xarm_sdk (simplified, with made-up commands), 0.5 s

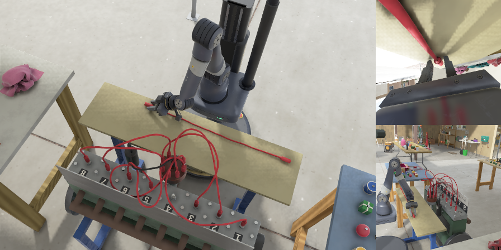R 299 -237 17, -3 -76 -64, 100 -3 -1, 30. Base. Camera 1100 217 1419, -47 -15 -87, -37 93 4
arm.set_servo_cartesian([299.5, -236.6, 16.5, -179.2, 49.9, 89.0])
arm.set_gripper_position(228)
base.move(0.0, 0.0, 0.0)

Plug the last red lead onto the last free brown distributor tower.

arm.set_servo_cartesian([299.0, -236.6, 16.1, -179.6, 50.0, 88.4])
arm.set_gripper_position(0)
base.move(-0.1, 0.1, 0.0)
